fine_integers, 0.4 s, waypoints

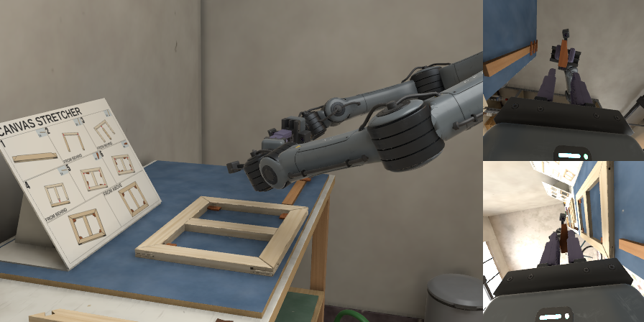R 660 2 160, 18 98 -9, 2 -10 -99, 19. L 620 66 163, 17 -98 0, 0 0 100, 32. Base. Camera 183 1302 460, 39 -89 -24, -91 -40 1
65953,157,16040,-16632,1233,-1640,1918,61991,6603,16257,15685,1367,1360,3156,0,0,0

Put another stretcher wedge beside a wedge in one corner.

66132,888,16250,-15671,1361,-1440,1245,62031,6511,16157,15687,1370,1370,3156,3,-2,-1
